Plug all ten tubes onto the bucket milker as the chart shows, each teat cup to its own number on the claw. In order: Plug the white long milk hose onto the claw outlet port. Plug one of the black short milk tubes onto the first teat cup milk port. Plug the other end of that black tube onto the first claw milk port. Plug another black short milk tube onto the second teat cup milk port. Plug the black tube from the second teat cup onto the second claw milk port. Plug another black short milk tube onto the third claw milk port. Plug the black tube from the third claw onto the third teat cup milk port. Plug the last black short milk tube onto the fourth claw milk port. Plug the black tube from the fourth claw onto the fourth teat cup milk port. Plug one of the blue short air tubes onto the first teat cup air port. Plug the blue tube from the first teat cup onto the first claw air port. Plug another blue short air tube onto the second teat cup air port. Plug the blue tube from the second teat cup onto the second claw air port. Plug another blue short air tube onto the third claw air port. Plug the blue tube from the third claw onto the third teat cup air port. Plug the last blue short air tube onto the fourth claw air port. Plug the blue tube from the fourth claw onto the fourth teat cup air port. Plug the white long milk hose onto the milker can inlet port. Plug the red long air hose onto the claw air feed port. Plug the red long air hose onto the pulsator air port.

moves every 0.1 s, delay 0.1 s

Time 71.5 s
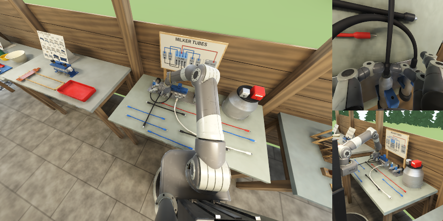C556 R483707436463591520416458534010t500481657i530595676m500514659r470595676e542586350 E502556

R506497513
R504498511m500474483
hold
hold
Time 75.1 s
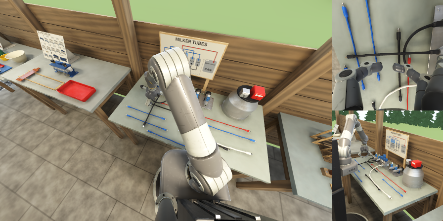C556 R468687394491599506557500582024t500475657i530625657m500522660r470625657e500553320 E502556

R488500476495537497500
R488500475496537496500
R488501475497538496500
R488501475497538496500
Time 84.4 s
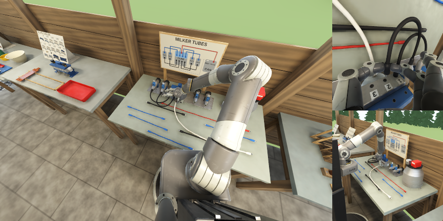C556 R514699414459586529419451532010t500481657i530594676m500515659r470595676e574568333 E502556

hold
hold
hold
hold
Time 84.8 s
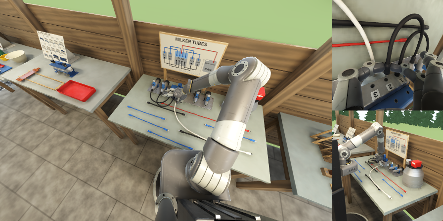C556 R515700415459586531420450532010t500481657i530594676m500515659r470595676e574569333 E502556

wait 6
R502499504501500500500
R505499508
R505500508
R503501506500499500500
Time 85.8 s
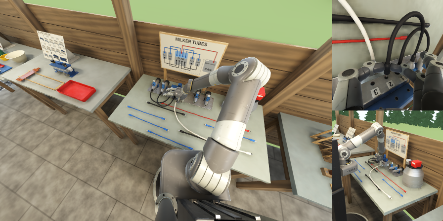C556 R516700417459586532420450532010t500481657i530594676m500515659r470595676e575569333 E502556

R502500505
R501500505
R501500505
R502500506
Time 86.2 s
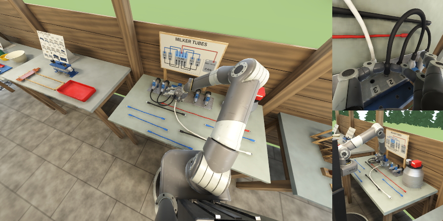C556 R517700419459586531419450531010t500481657i530594676m500515659r470595676e575571334 E502556

R503499507
R504498508
R504498509
R505497511
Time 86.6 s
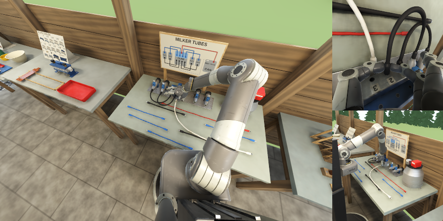C556 R518700421459586531419450532010t500481657i530594676m500515659r470595676e575572335 E502556

R505497512
R505497513
R505497511
hold
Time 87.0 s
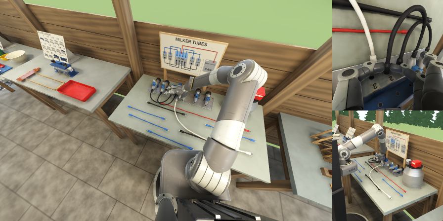C556 R518700423459586531419450531010t500481657i530594676m500515659r470595676e576573336 E502556

hold
R502498505
R500499500
R499499498
R499499497
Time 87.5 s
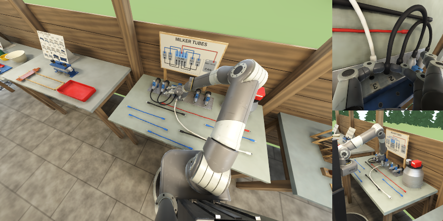C556 R518700422459585532419450530010t500481657i530594676m500515659r470595676e575572335 E502556

hold
hold
Rt500509495m500485492
Rt500500499m500499500
Rt500499500m500501500
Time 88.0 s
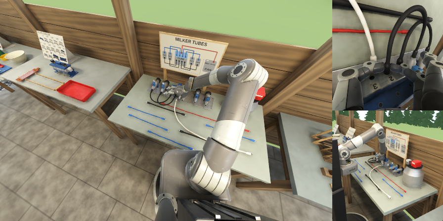C556 R518700421459586532419450531011t500481657i530594676m500515659r470595676e575572334 E502556

Rt500498500m500502500
Rt500497499m500503499
Rt500497499
Rt500497500
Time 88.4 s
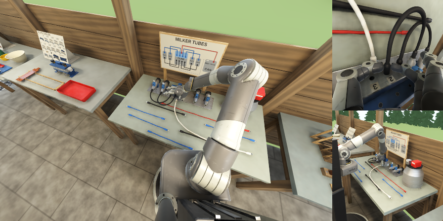C556 R518700421459586531419450531016t500478657i530594676m500518660r470595676e575572334 E502556

Rt500499500i500511494m500502500r500511494
R502495496t500500501i500520489m500502501r500519489
R504487490i500520488r500520488
R502476481496503498500i500514491r500518488
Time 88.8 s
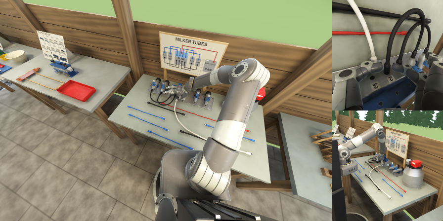C556 R519698420459586532419450531021t500476657i530609669m500520660r470608669e576571333 E502556

R495467469490508495500i500511492m500501500r500511492e469455479
R491465461486515492500t500499500i500508493m500502500r500507494e451447475
R494468456482521490500i500505495m500502500e440450473
R498471454481526490500i500503497r500503498
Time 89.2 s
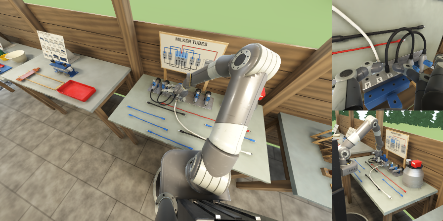C556 R517685405471593524423462552023t500476658i530622659m500522660r470622659e565553325 E502556

R501476453481531490500t500499500
R504482452483535489500
R508491456486538490500
R511500462490540492500
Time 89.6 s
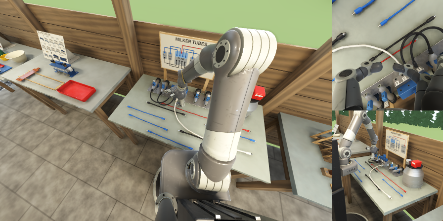C556 R518676385491599508455489589024t500475658i530624657m500523660r470625657e541538312 E502556

R513510468495541494500
R515520475499540495500
R519534488501539496500
R522544502501535496500
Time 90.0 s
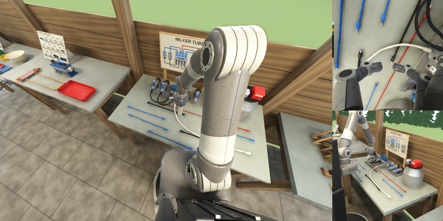C556 R525682372502600504515495599024t500475658i530624657m500523660r470625657e532535308 E502556

R521547517501524495500
R517543525501513494500
R513533523500506494500
R508522517500502496500
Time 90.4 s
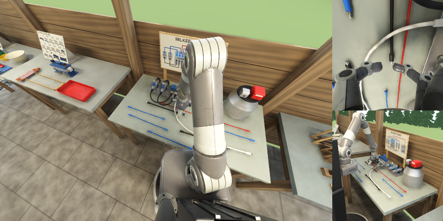C556 R533699378510599503545493589024t500475658i530624657m500523660r470625657e524547323 E502556

R504510509
hold
hold
hold
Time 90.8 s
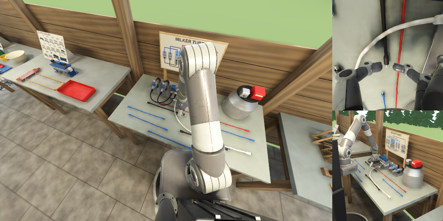C556 R535705382513599503547492588024t500475658i530624657m500523660r470625657e522553328 E502556

R501506500498497500500
R502514500496494501500
R503520500496494502500
R503522499496495502500
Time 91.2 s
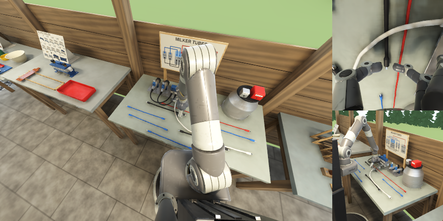C556 R536709382512599500541495591024t500475658i530624657m500523660r470625657e523555331 E502556

R502519499498497501500
R500514499
R500507500
R500502500
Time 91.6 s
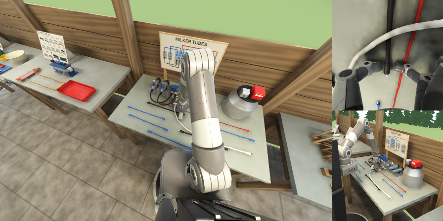C556 R536716382511599497538498593024t500475657i530624657m500523660r470625657e526561336 E502556

Rt500505501m500496501
hold
Rm500495501
Rt500503500m500495500
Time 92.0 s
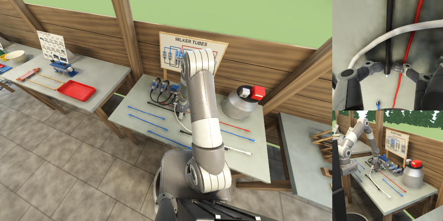C556 R536716382511599498538498592018t500479658i530624657m500520660r470625657e526561336 E502556

Rt500503500m500495500
Rt500499500m500499500
Rt500505497i500497503m500488494r500496503
Rt500512493i500495505m500478487r500493506
Rt500517490i500493506m500472482r500492506
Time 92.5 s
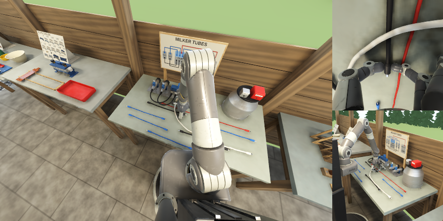C556 R536716382511599498538498592014t500480657i530624657m500517660r470623658e526561336 E502556

Ri500492506m500473483r500492506
R500498498i500492506r500492506
R500490498t500517491i500492506r500492505
R500482499i500492506r500492505
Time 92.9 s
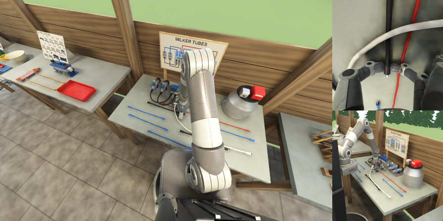C556 R536716382511599498538497592010t500482657i530618662m500515658r470614666e525561336 E502556

R500475500t500517490i500492505r500492505
R500479500i500492505r500492505
R500490500i500492505r500492505
Ri500492505r500492504
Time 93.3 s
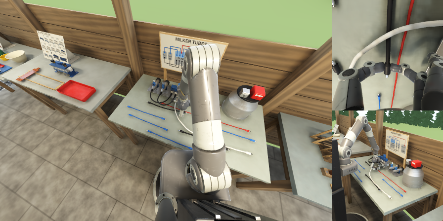C556 R536708382511599498538498592010t500482657i530609669m500515658r470605671e526555331 E502556

Ri500492504r500495502
hold
Ri500496502r500498501
Ri500496501
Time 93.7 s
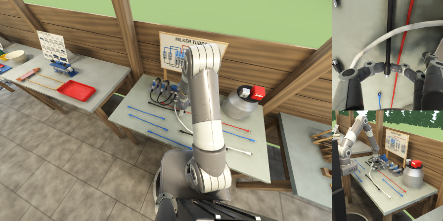C556 R536707382511599497538498592010t500482657i530598675m500515658r470596676e526555331 E502556

hold
hold
hold
hold
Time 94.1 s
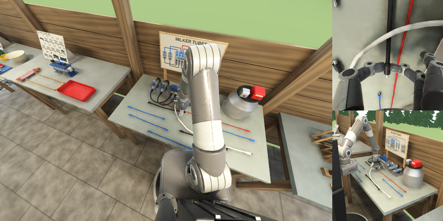C556 R536707382511599497538498592010t500482657i530594676m500515658r470595676e526555331 E502556

hold
hold
hold
hold
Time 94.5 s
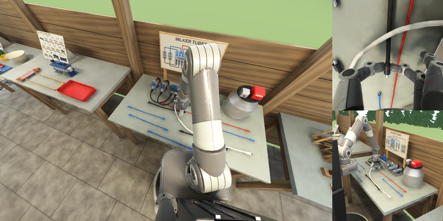C556 R536707382511599497538498592010t500482657i530594676m500515658r470595677e526555331 E502556

hold
R501498499
R508494496500499501500
R517489491500499502500
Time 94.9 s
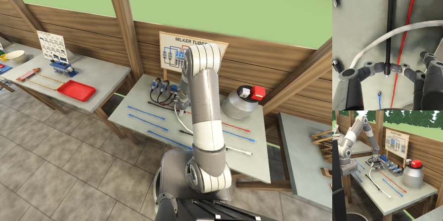C556 R536707382511599497538498592010t500482657i530594676m500515658r470595677e526554330 E502556

R529482484501500503500
R537475479501500504500
R543468475501500505500
R545463473501499506500
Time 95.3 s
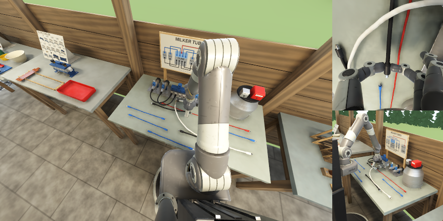C556 R548699375508600499537498593010t500482657i530594676m500515658r470595677e536547324 E502556

R541456474500498505500
R536450475499497503500
R528446478499495502500
R522442480499494501500
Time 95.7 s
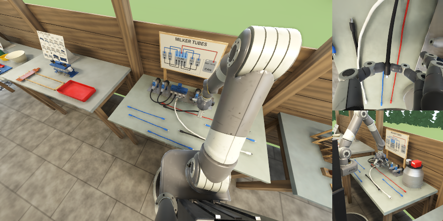C556 R565680364501600500534499594010t500482657i530594676m500515658r470595677e548534304 E502556

R518440481499494501500
R515438483499493501500
R510438485499491501500
R503439487499487501500
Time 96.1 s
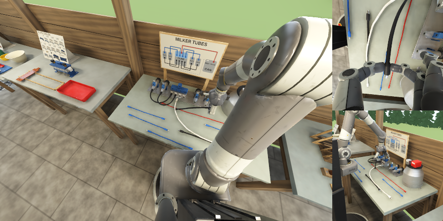C556 R573654356500600501525499597010t500482657i530594676m500515658r470595677e545525282 E502556

R483447494501478504500
R463457503502469506500
R448476512504465507500
R440492519505465508500
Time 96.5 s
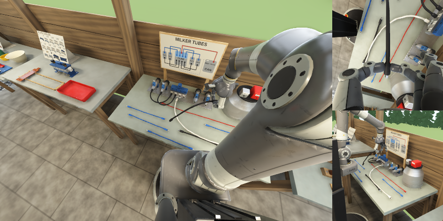C556 R567631353495600504493496600010t500482657i530594676m500515658r470595677e539522266 E502556

R437501520506466507500
R437504521508467507500
R437505521509467507500
R438507523511468508500
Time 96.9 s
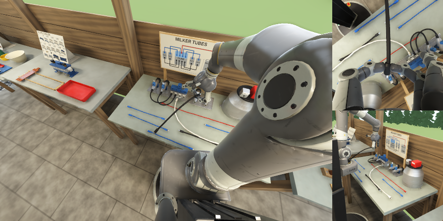C556 R540630361483598508445484582010t500482657i530594676m500515658r470595677e538522266 E502556

R444514528513470510500
R453522534515473513500
R471534539515481517500
R490542541514490519500
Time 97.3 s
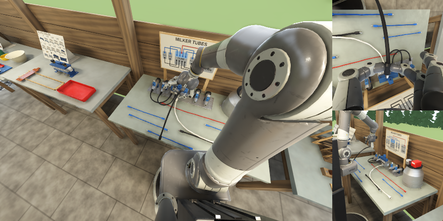C556 R518634371469594513420467550010t500482657i530594676m500515658r470595677e539524277 E502556

R505544539511496519500
R511543534509499518500
R512543531508500517500
R511545529507501515500
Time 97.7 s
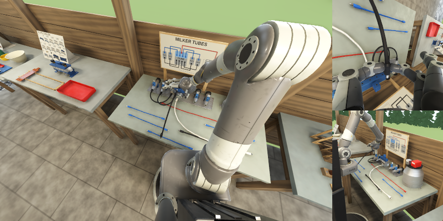C556 R515654389441578523428437529010t500482657i530594676m500515658r470595677e550533301 E502556

R511547528506501514500
R510548526505501512500
R509550523505502511500
R508551521504503509500e532555533
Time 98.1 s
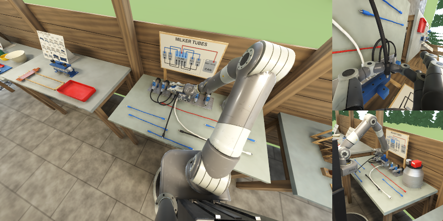C556 R520673401427562529442422523010t500482657i530594676m500515658r470595677e568552321 E502556

R507552519503503506500e524552528
R506546515503504503500e517543520
R504534509502504501500
R502520505501503500500
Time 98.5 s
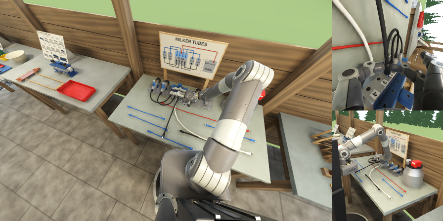C556 R523694409423553534451415521010t500482657i530594676m500515658r470595677e579574333 E502556

R500509502
hold
hold
hold
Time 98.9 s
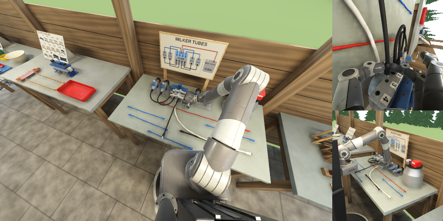C556 R524699411423553537452415521010t500482657i530594676m500515658r470595677e581578335 E502556

hold
hold
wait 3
R502500503499500500500
R504499507
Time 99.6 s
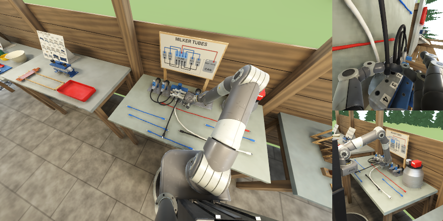C556 R524699411423553537452415521010t500482657i530594676m500515658r470595677e581578335 E502556

R504499508499500500500
R503500506
R502500505
R502500505
